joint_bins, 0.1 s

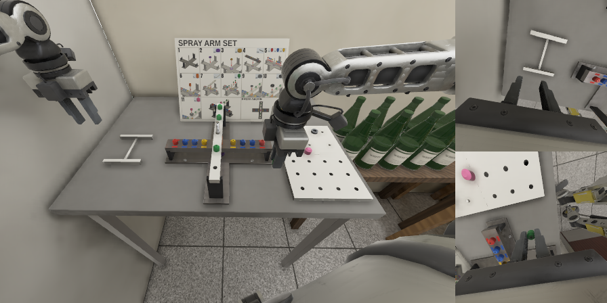R joints 108 65 -108 130 -86 84 -5, 334 -236 98, 0 -1 -100, -94 35 0, 15. L joints 100 19 -101 46 102 -92 5, 600 194 147, -1 0 -100, -35 -93 0, 36. Torso joints 459. Base. Head -20 46. Camera 115 -27 419, 65 -24 -72, -34 -94 0

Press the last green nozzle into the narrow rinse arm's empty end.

128 107 133 120 135 127 141 0 128 128 128 127 128 128 128 83 127 128 128 128 128 128
